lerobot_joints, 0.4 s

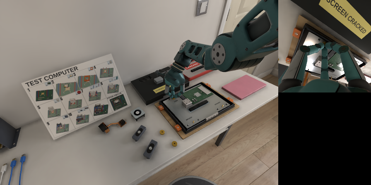R joints -30 30 45 37 -90 64, 409 268 50, 0 0 -100, 77 -64 0, 5, tips 0 -11 153, 9 5 153, -10 6 153. Torso joints 829. Base. Camera -113 183 559, 65 36 -67, 37 -92 -13
{"j1.pos": -30.1, "j2.pos": 29.7, "j3.pos": 44.7, "j4.pos": 37.2, "j5.pos": -90.3, "j6.pos": 64.4, "grip.pos": 4, "thumb_x.pos": 0.0, "thumb_y.pos": -10.5, "thumb_z.pos": 152.6, "index_x.pos": 9.5, "index_y.pos": 5.5, "index_z.pos": 152.5, "middle_x.pos": -9.8, "middle_y.pos": 5.7, "middle_z.pos": 152.5, "t1.pos": 829.2, "forward.pos": 0.0, "left.pos": 0.0, "turn_left.pos": 0.0}

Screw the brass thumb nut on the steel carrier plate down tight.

{"j1.pos": -30.1, "j2.pos": 19.7, "j3.pos": 59.6, "j4.pos": 40.3, "j5.pos": -69.8, "j6.pos": 98.1, "grip.pos": 4, "thumb_x.pos": 0.0, "thumb_y.pos": -10.4, "thumb_z.pos": 152.6, "index_x.pos": 9.5, "index_y.pos": 5.6, "index_z.pos": 152.8, "middle_x.pos": -9.9, "middle_y.pos": 5.3, "middle_z.pos": 152.8, "t1.pos": 828.8, "forward.pos": -0.2, "left.pos": 0.0, "turn_left.pos": 0.0}
